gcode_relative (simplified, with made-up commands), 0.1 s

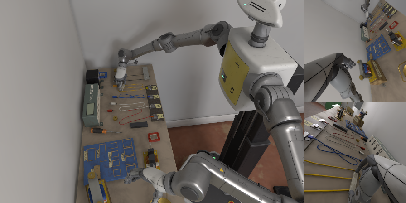R 630 -500 12, 0 0 -100, 45 89 0, 38, tips 13 14 129, 16 88 131, 7 47 74, -11 44 66. L 579 432 341, 47 18 -87, -50 86 -8, 104, tips 9 10 133, 25 -112 135, 6 -113 135, -11 -113 131. Base. Camera 592 756 1109, -10 -70 -71, -99 14 0

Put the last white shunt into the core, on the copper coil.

T1 G91 G1 X0.0 Y0.0 Z0.0 A0.0 B0.0 C0.0 S22.6
T1 M100 (middle) 0.0 0.0 -1.3
T1 M100 (ring) 0.0 1.0 -1.1
